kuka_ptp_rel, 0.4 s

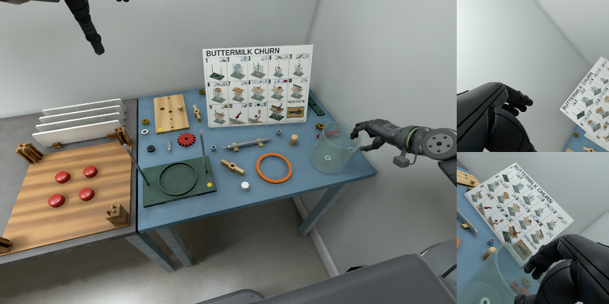R joints -36 58 36 104 85 -39 -25, 433 -497 177, 31 6 -95, 94 16 32, 27, tips 13 19 104, 20 58 105, 5 59 105, -9 34 56, -18 33 50. L joints 128 47 -99 114 77 -50 51, 525 65 521, 37 -21 -91, -78 46 -42, 81, tips 13 10 103, 18 -89 104, 3 -90 105, -11 -90 102, -24 -88 86. Torso joints 774. Base. Camera 126 -21 657, 60 -15 -79, -25 -97 0

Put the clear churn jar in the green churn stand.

R: PTP_REL {A1 0.24, A2 0.07, A3 -0.28, A4 -0.28, A5 0.11, A6 0.07, A7 -0.18}
R: GRIP(25.8)
R: SET_thumb({thumb_x 0.0, thumb_y -0.2, thumb_z 0.9})
R: SET_index({index_x 0.0, index_y 1.9, index_z 1.3})
R: SET_middle({middle_x 0.0, middle_y 0.2, middle_z 0.8})
R: SET_ring({ring_x 0.0, ring_y -0.3, ring_z -1.1})
R: SET_little({little_x -0.1, little_y 0.0, little_z 0.5})
L: PTP_REL {A1 -0.01, A2 -0.06, A3 0.00, A4 -0.05, A5 0.00, A6 0.00, A7 0.00}
